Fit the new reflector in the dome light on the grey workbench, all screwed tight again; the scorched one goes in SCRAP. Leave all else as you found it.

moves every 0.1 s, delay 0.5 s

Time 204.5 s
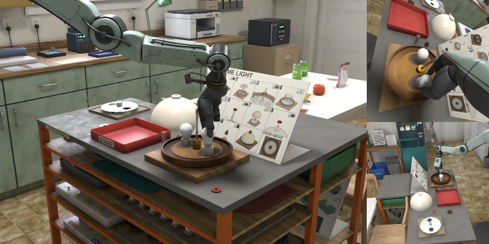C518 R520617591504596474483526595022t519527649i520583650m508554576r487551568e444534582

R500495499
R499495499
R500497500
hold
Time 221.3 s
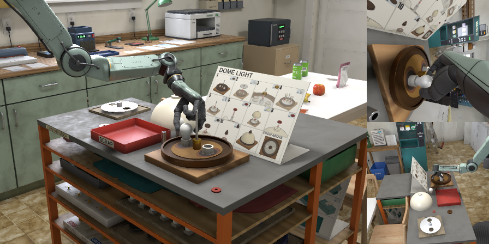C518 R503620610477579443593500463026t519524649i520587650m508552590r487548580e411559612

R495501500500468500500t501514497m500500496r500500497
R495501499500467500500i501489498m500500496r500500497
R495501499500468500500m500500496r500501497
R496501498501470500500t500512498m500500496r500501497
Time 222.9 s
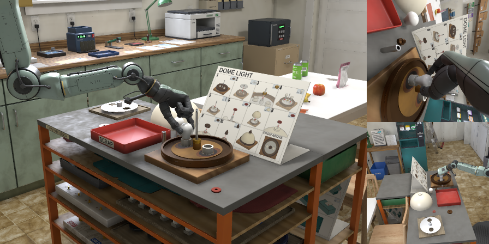C518 R501620609549579462561500579023t520527648i520584650m508553576r487551567e373574589

R500501496500472501500
R500501495500470501500
R501501495500469501500
R501501496500474501500t499506499i501493499
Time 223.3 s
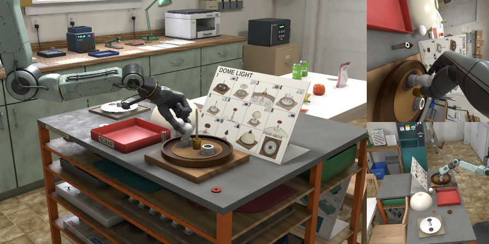C518 R501620609558579479533500594023t520527648i520584650m508554576r487551567e376574588

R501500498500485501500t500501500i500499500
Rt500499500i500501500
hold
Rt500499500i500501500
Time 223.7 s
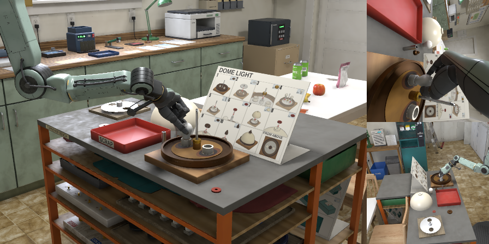C518 R501619608561578510484500599023t520527649i520584650m508554576r487551567e389571584

Rt500499500
Rt500495500i500505500
Rt500492500i500507500m500499506r500498505
Rt500494500m500498509r500499506
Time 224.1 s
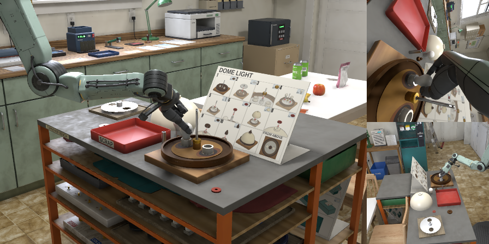C518 R501619608559578518471500596025t520526649i520586650m508554576r487551567e395569583

Rm500499511r500499506
Rr500499507
R500501501500506500500m499501505r500499506
R499501503500519500500r500499505
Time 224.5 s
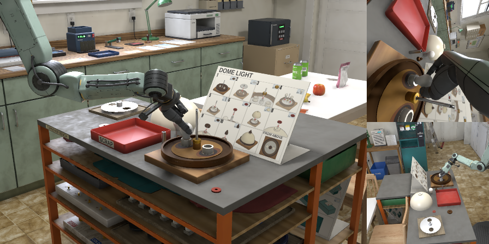C518 R501620608559579518471500596029t520523649i520589650m508553576r487551567e395569583

R498501504500528500500t500499500i500502500
R498499505500531500500m500500501
R500499505500530499500r500500501
R501499504500527499500
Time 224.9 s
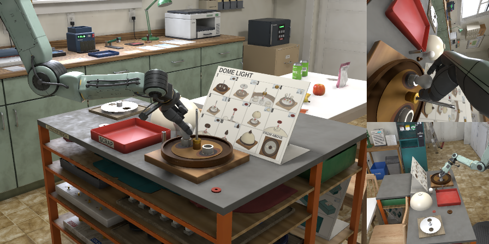C518 R501620608559579515475500597035t520518649i520593650m508552587r487549577e394570583

R502499503500524499500
R502499503500522499500
R501499503500521499500
R500500503500520499500
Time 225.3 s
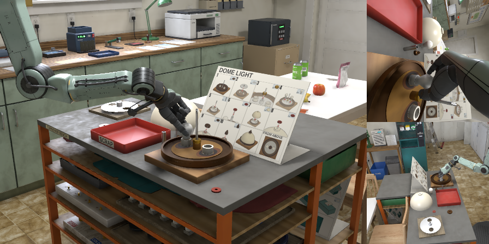C518 R501620609560580491514500599037t520518649i520595650m508552589r487548579e379573587

R501499503499519499500
R502499503499519499500
R503499502500519499500
R502500502500520500500
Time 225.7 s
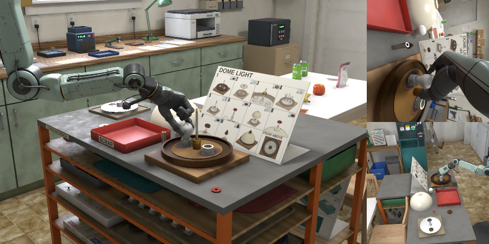C518 R501620609552580468552500585037t520518649i520595650m508552589r487548580e374574589

R502500502500521500500
R503500502500522500500
R503500502500525500500
R504500502499529500500
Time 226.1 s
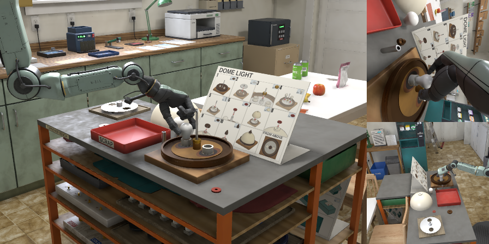C518 R501620610542579456572500569037t520518649i520595650m508552589r487548580e375574591

R505500502499531500500t500501500i500499500
R505500501500532500500t500505500i501495500m500500499r500500499
R504500500500532501500t500502500i500498500m500500501r500500499
R504499500500531501500t500505500i500495500r499500500
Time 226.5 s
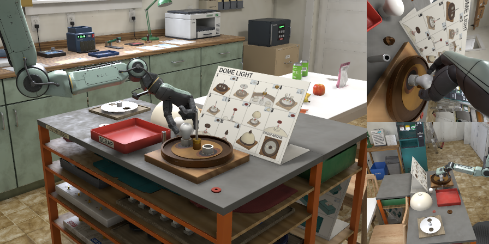C518 R502620609522579443593500536037t520518649i520595650m508552589r487548580e383572595

R504499500500528501500t499506500i499494500m500500501r500500501
R502499500500517501500t499510500i500490500
Rt499500500i500498500
Rt501503499i501497499m500500498r500500499
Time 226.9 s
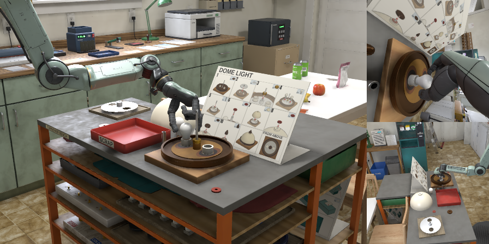C518 R503620609493579439599500488033t520520649i520592650m508552589r487548579e399566606

R499500499500497500500t501507498i501494498m500499496r500500496
R498501500500485500500t501515497i501486497
R497501501500474500500t501513498m500500496r500500496
R495501501500469500500t501513498m500500496r500500497
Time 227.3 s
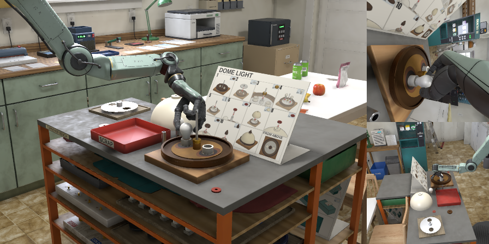C518 R503620610477579443593500462025t519525649i520586650m508552590r487548580e411559612

R495501500500468500500m500500496r500500497
R495501499500468500500m500500496r500500497
R496501498500468500500m500500496r500501497
R496501498501470500500
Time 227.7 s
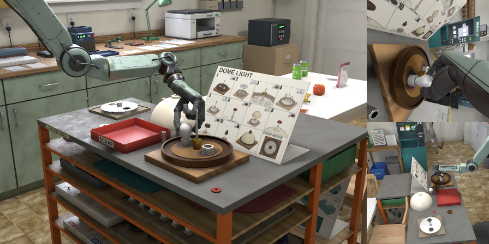C518 R503620610486579440597500477022t519526648i520583649m508551586r487548577e402565607

R496501498501473500500m500500497r500501497
R497501497500476500500
R498501497500478500500m500501498r500501497
R498501498501480500500
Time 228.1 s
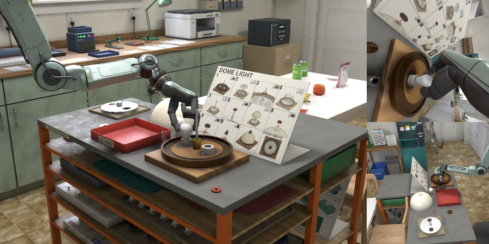C518 R502619610515579440597501525022t519527648i520584649m508552581r487548573e385572597

R498501497501480500500
R498501497500480500500m500502498r500502499
R499501497500481500500
R499501497500481500500
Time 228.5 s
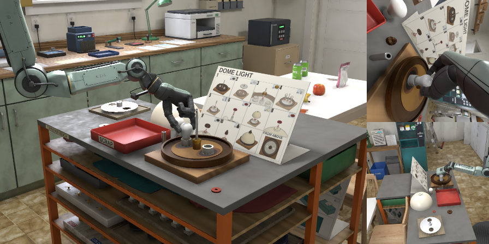C518 R501619610537579451579501561022t520527648i520584649m508552578r487550570e376574591

R499501497500479500500
R499501497501478501500
R500501496501476501500
R500501496500473501500
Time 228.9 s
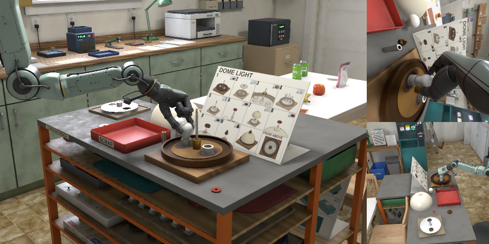C518 R501619609550579464557501582023t519527648i520584650m508554576r487551568e373574589

R500501496500471500500
R501501495500469501500
R501501495500470501500t500509499i501491499
R501500497500480501500t500503500i500497500
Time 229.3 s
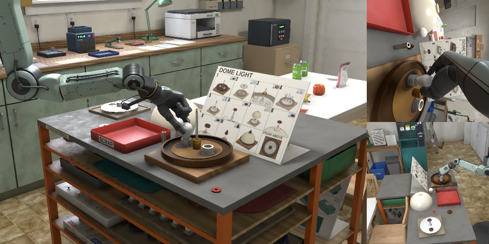C518 R501619609560579486523500597023t519527648i520584650m508555575r487552567e378573587

R501500499500492501500t500499500i500500499
Ri500500499
Rt500499500i500501500
Rt500499500
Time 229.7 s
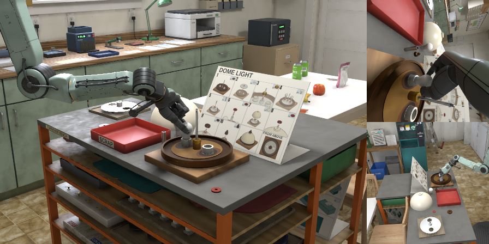C518 R501619608561578514478500597023t519527648i520584650m508555575r487552567e392570583

Rt500497500i500503500
Rt500493500i500506500m500499504r500498503
Ri500506500m500499507r500497507
Rt500496500r500497508
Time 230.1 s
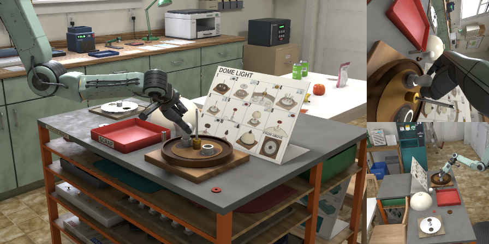C518 R501619608559578518471500596026t519526649i520586649m508555575r487552567e395569583

R500500501500502500500m500500507r500498508
R500501502500514500500i500501500m500500507r500499506
R499501504500526500500i500501500m500499506
R498499505500530500500t500498500i500502500m500499504
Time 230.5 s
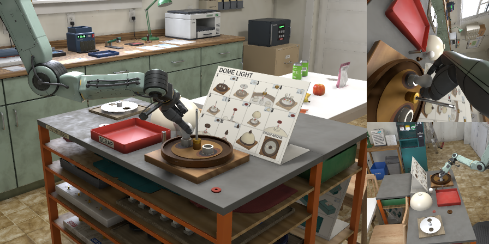C518 R501619608559579518471500596032t519521649i519590650m508554577r487551569e395569583

R499499505500531500500i500502500
R500499504500528499500m500500501
R501499503500525499500
R501500503500523499500
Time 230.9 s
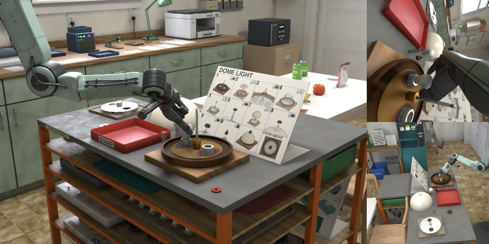C518 R501620608560579509486500599035t519519649i519593650m508553587r487548578e388571585

R501499503500521499500
R501499503500520499500
R502499503499520499500
R502500503499520499500
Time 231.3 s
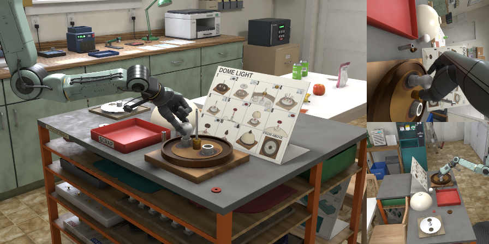C518 R501620609558580482529500596037t519517649i519595650m508552589r487548579e376574588

R502499503500520499500
R502499502500520499500
R502500502500521500500
R502500502500522500500
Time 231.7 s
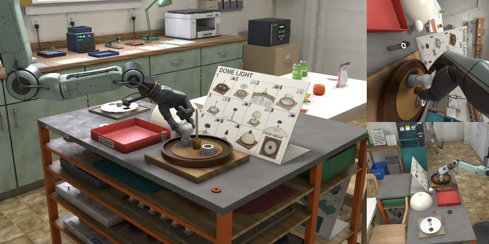C518 R501620609547579462562501579038t519517649i519595650m508552589r487548579e374574589

R504499502499524500500
R504500502499527500500
R504500502500530500500t500502500i500499500
R504500501500532500500t500504500i500497500
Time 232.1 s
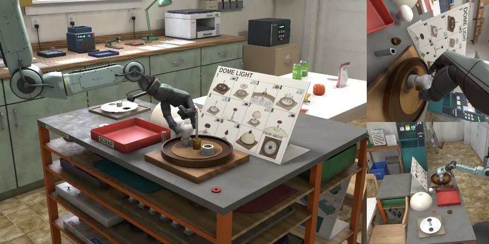C518 R501620610536579450581500559038t519517649i519595650m508552589r487548579e377573592

R505500500500532501500t500501500i500499500
R505500500500532501500t500504500i500497500
R504499500500531501500t500506500i500494500
R502499500500520501500t500510500i500490500
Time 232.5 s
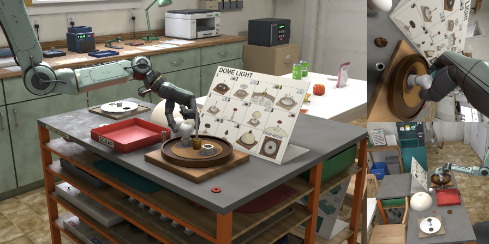C518 R502620610514579440597500523038t519517649i519595650m508552589r487548579e389570599

Rt500511500i501489500
R499500499t500502500i500498500
Rt501505499i501496499m500500497r500501497
R499500500500490500500t501509498i501491498m500500496r500500496
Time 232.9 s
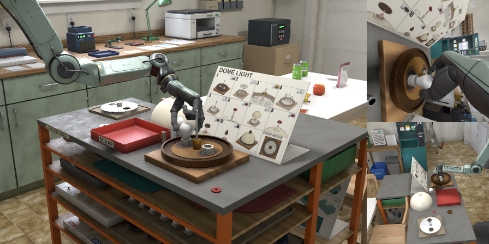C518 R503620610481579442595500468031t519521649i520591650m508552589r487548579e408561610

R497501501500477500500i501491498
R495501500500470500500t500514497i501489498m500500496r500500497
R495500500500468500500t501514497m500500496r500500497
R495501499500467500500i501489498m500500496r500500497
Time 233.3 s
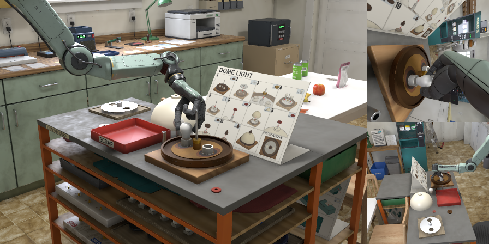C518 R503619610477579443593500463024t519526649i520586650m508552589r487548579e410559612

R496501498500467500500m500500496r500501497
R496501498500470500500i502488498m500500496r500501497
R497501498501473500500
R497501498501475500500t500512498m500500497r500501497
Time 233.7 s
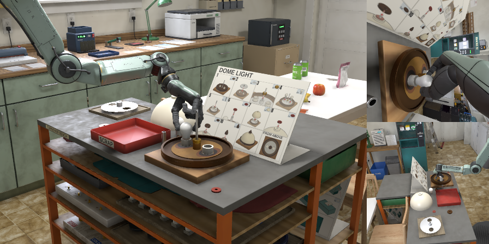C518 R502619610501579439600501503022t520527648i520584650m508553583r487549574e394568603

R498501498500477499500
R498501497500479500500m500501498r500501498
R498501497500480500500r500502498
R499501497500480500500
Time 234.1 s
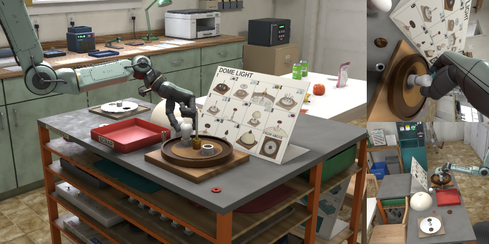C518 R502619610526579444590501543022t520527648i520584650m508553579r487549571e380573594

R499501497501480500500
R499501497501480500500
R499501497500479501500
R500501497500478501500
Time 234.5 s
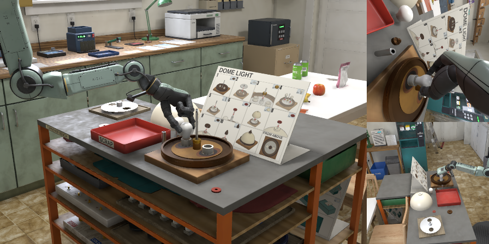C518 R501619610543579456571501571023t520527648i520584650m508553576r487551568e374574590

R500501497500477500500
R500501496500474500500
R501501496500470501500
R501501496500469501500
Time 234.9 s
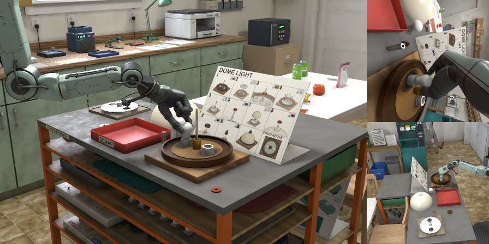C518 R501619609556579474542500591023t520527648i520584650m508554576r487552567e374574588

R502501496500469501500t499511498i501490498
R502500497500478501500t500504499i501496499
R501500499500490501500t500499500i500501500
R501500500500497501500
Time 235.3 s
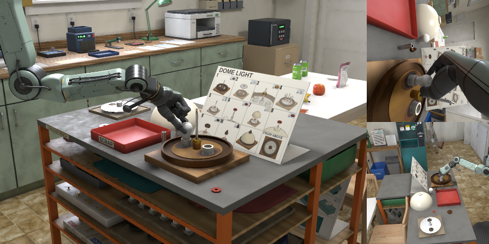C518 R501619609562578498503500600023t520527649i520584650m508554576r487552567e383572586

Rt500499500
Rt500499500i500501500
Rt500498500i500502500
Rt500494500i500507500m500499503r500499502
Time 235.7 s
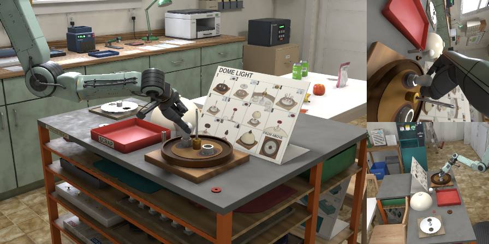C518 R501619608560578517472500596023t520527648i520585650m508554576r487552567e394569583

Rt500493500i500507500m500499507r500497507
Rt500495500m500498509r500497509
R500500500500501500500m500499508r500497508
R500501502500511500500m500500506r500499506
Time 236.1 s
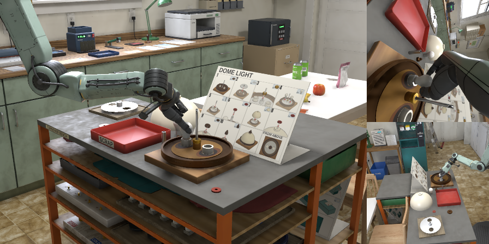C518 R501619608559579518471500596026t520525649i520586650m508554576r487552567e395569583

R499501504500524500500m500501504
R498500505500530500500t500499500i500502500
R498499505500531499500r500500501
R500499504500529499500m500500501r500500501
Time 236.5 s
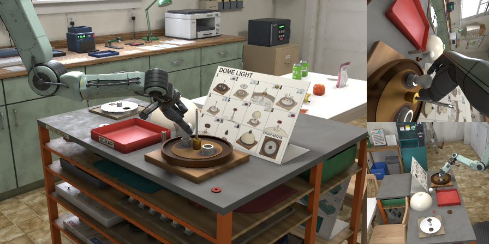C518 R501619608559579518471500596035t520519649i520593650m508552584r487549574e395569583

R501499503500526499500
R501500503500524499500
R501499503500521499500
R501499503500520499500
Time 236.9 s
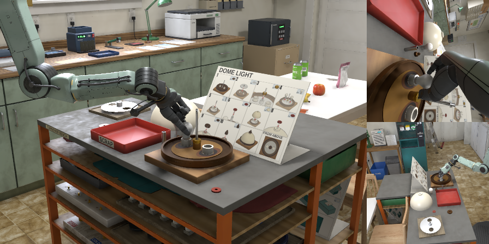C518 R501619609560580492513500599037t520518649i520595650m508552589r487548579e381573587

R501499503500520499500
R501500503500520499500
R502500503500520500500
R503499503499520500500
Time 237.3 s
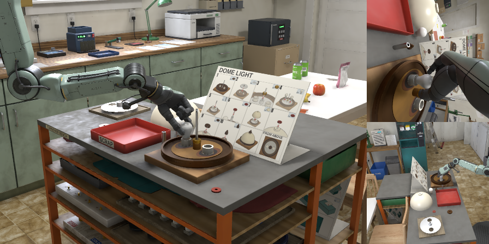C518 R501619609553580471548501588037t520518649i520595650m508552589r487548580e374574589

R503499502499520500500
R502500502500522500500
R502500502500523499500
R503500502499526500500
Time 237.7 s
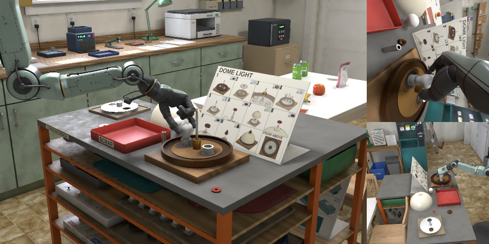C518 R501619609544579458570500572037t520518649i520595650m508552589r487548580e375574590

R504500501500530500500t500501500i500499500
R505500501500532500500t500502500i500498500
R505500500500532501500t500506500i500494500m500500498r500500498
R505499500500532501500t500502500i500498500m499500500r500500501
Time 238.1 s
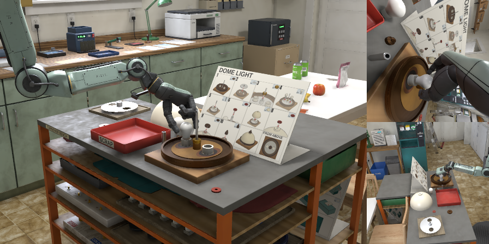C518 R502619610527579445589500545037t520517649i520595650m508552589r487548580e381573595

R504499500499531501500t500504500i500496500r500500501
R502499500499522501500t500505500i500495500m500500501r500500501
R501500500500510500500t499509500i500491500
Rt499500500i500499500
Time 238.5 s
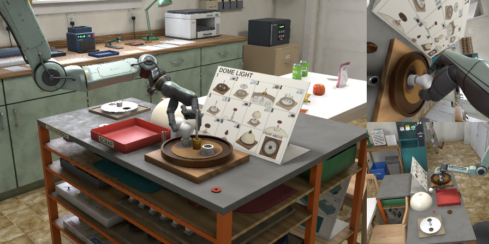C518 R503619609497579439600500494034t520519649i520593650m508552589r487548579e397567604

Rt500503499i500497499m500500499r500500499
R499500500500491501500t501508498i501493498m500500496r500500496
R498501501500479501500t501514498i501487498
R496501501500471500500m500500496r500500496
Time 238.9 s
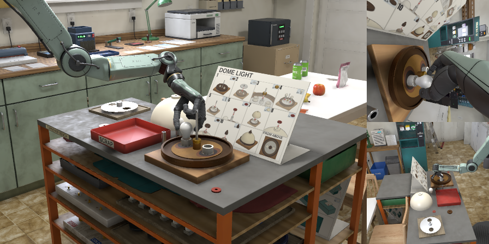C518 R503619610477579443593500463028t520524649i520589650m508552589r487548580e410559612

R495500500501468500500m500500496r500500497
R495501499501468500500m500500496r500500497
R496501498500468500500m500500496r500500497
R496501498500469500500i502489498m500500496r500501497
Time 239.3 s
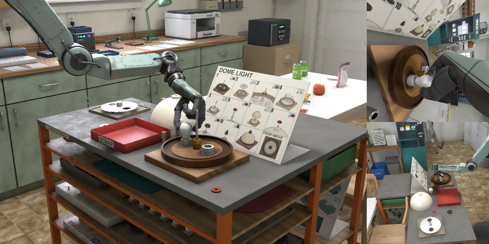C518 R503619610485579440597500477023t519526648i520584649m508552586r487548577e405563609

R497501497500472499500
R497501497501475499500m500500497r500501497
R498501497501477500500
R498501497500479500500m500501498r500501497
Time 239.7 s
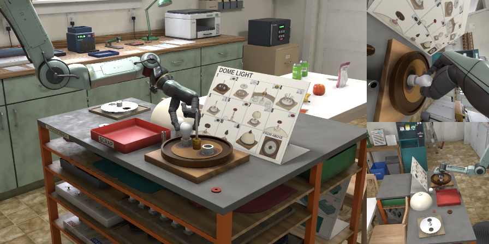C518 R502619610515579440597501525022t520527649i520584650m508552581r487548573e387571598

R498501497500480500500
R499501497501480500500
R499501497501480500500m500501499r500502499
R499501497500480500500
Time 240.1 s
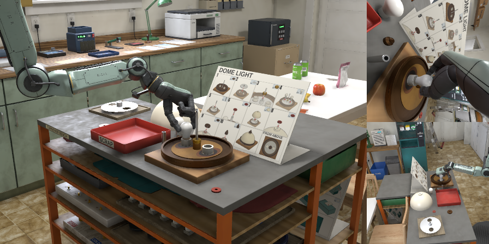C518 R501619610535579449582500557022t520527649i520584650m508552578r487549570e376573592

R500501497500479500500
R500501497500478501500
R500501497500477501500
R500501496501474500500
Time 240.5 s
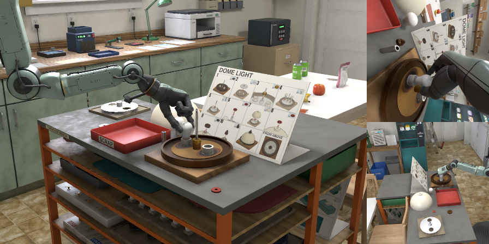C518 R501619609549579463560500580023t520527649i520584650m508553576r487550568e373574589

R500501496501472500500
R501501495500470501500
R502501495500468501500t500511498
R502501497500475501500t500505499i501495499
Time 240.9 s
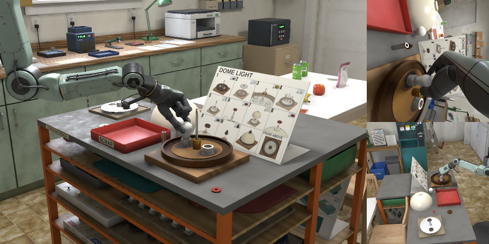C518 R501619609559579483527501596023t520527649i520584650m508554576r487552567e377573588

R502500498500488501500t500499500i500499500
R501500500500496501500i500501500
Rt500499500
R501501500t500499500i500501500
